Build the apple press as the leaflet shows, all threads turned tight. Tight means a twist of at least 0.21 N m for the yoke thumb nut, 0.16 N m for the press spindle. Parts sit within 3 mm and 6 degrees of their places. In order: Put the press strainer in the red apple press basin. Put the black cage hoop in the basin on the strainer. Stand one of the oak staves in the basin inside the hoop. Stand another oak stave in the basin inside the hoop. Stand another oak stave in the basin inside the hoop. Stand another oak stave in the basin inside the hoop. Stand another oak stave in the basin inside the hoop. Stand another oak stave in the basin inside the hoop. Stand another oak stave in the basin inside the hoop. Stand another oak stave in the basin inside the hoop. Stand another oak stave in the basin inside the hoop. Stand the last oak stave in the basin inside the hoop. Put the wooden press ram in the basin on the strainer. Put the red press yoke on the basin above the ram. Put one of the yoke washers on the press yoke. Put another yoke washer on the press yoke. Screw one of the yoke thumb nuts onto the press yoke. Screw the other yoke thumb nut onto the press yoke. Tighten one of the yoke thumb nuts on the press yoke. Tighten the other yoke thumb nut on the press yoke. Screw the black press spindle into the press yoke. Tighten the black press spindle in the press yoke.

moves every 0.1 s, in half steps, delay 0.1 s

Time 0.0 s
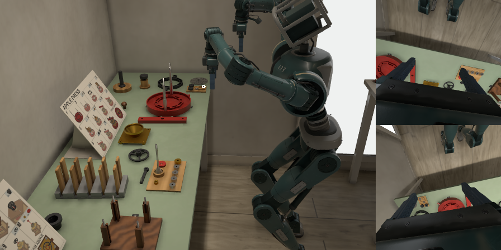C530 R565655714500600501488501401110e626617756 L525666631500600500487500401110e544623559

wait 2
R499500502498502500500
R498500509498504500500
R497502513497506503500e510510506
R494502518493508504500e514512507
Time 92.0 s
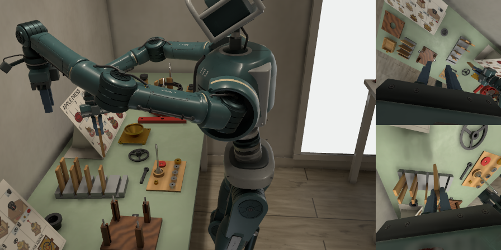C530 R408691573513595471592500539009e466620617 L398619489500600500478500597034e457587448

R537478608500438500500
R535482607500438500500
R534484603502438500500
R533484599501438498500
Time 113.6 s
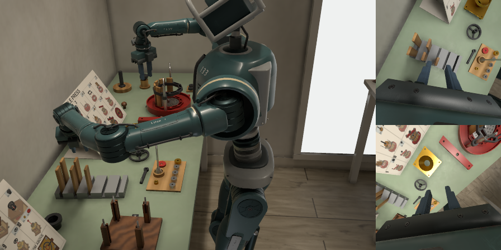C530 R450660638500600501568500573034e521610662 L398687534497590543600498509034e450627453

R499498480 L502566516504518501500
L501544504
L502522500
R500500500
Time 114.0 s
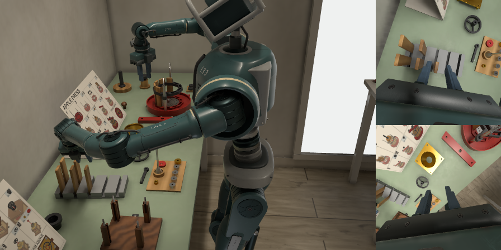C530 R450660634500600500568500573034e519609661 L399700537502589546600499497034e451636460

L500500500
hold
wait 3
L497518497502500501500
L497538495
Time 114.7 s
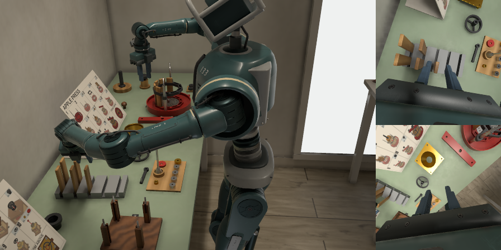C530 R450660634500600500568500573034e519609661 L399700537502589546600499497034e451636460

L497546495
L498540499
L500532500502500500500
L500522500
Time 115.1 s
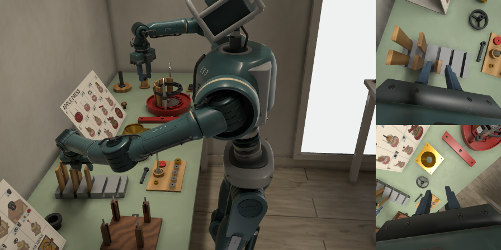C530 R450660634500600500568500573034e519609661 L398710536502588547600500497034e452642462

hold
hold
hold
L500500500
L500500500500500500466
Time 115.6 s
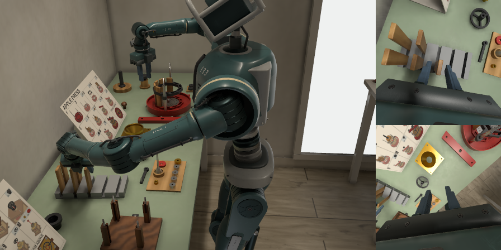C530 R450660634500600500568500573034e519609661 L398711536502588547600500497034e452642462

hold
hold
hold
hold
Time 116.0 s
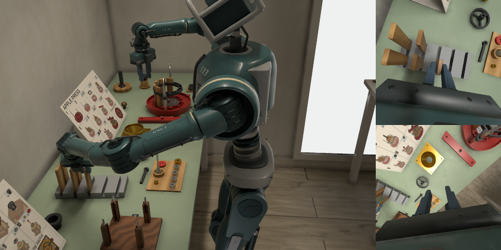C530 R450660634500600500568500573034e519609661 L398711536502588547600500497011e452642462

hold
L500496500
L500470500
L500444498500496500500
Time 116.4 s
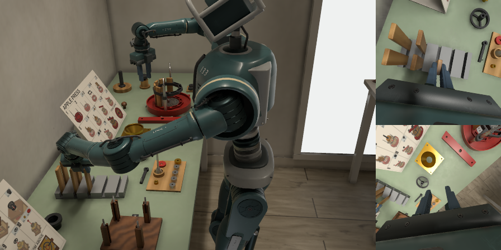C530 R450660634500600500568500573034e519609661 L398711536502588547600499497009e452642462

L503430495498480500500e495454460
L506432492498460500500e498446447
L511442487500448500500e503452444
L515454484502440500500
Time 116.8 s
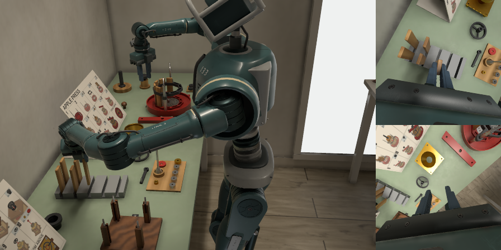C530 R450660634500600500568500573034e519609661 L399696535492588546598500517009e451634454

L514462482502438500500
L514464482500436500500
L516466482500436500500
L518466479500436500500
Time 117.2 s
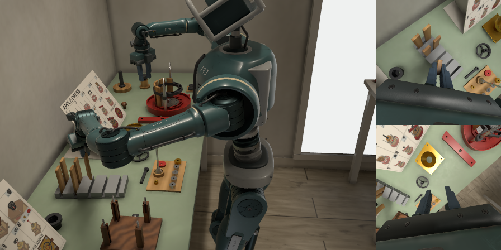C530 R450660634500600500568500573034e519609661 L402688531472588538581501559009e453625445

L519466477501436498500
L521464477501436498500
L523464476500442500500
L523466476500452500500
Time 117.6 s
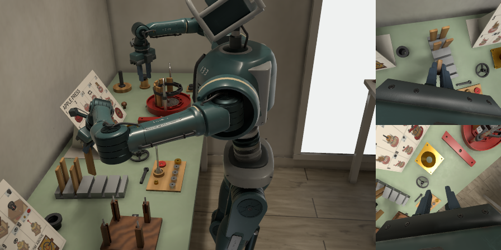C530 R450660634500600500568500573034e519609661 L407680526458588522546500589009e453621443

L515478486500470500500
hold
L500500500
hold
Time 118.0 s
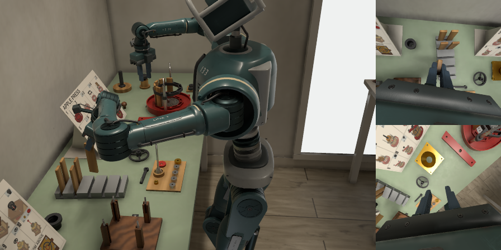C530 R450660634500600500568500573034e519609661 L409676523455588513529500596009e453619443

hold
B498497496
B496491488
B493484479
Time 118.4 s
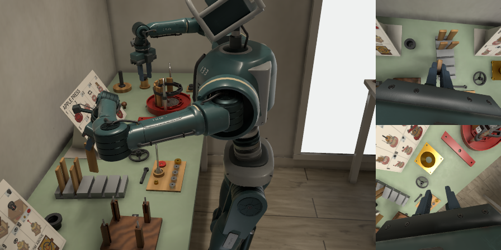C530 R451660635500600500568500573034e520609662 L410677524455588514530500595009e453619444

B490478471
B486473465
B484469459
B483467456
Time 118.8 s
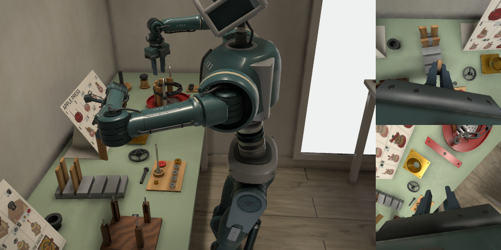C530 R467660653500600500575500566034e536609671 L416677546457588518539500592009e452619459

L501500502 B483466454
B483466455
B484467456
B485470460
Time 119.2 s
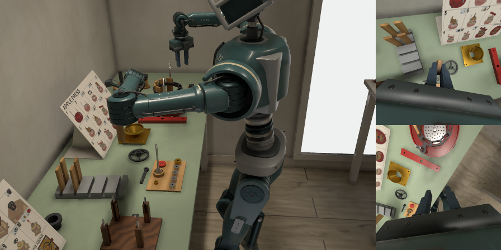C530 R494660675500600500583500556034e565609684 L429677577459588524551500586009e453619486

B487474465
B489479471
B492484479
B496491487
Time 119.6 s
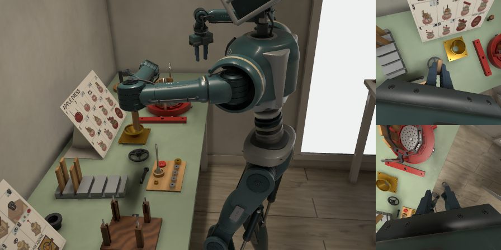C530 R518660690500600500589500547034e592609693 L442677599462588528560501580009e456619509

B499496494
B503495491
B508488481
B512480469
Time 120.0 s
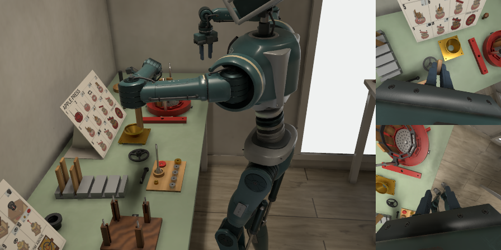C530 R522660694500600501590500543034e597609695 L444677606463588530563500578009e455619516

B515474458
B518469451
B519466446
B519465445
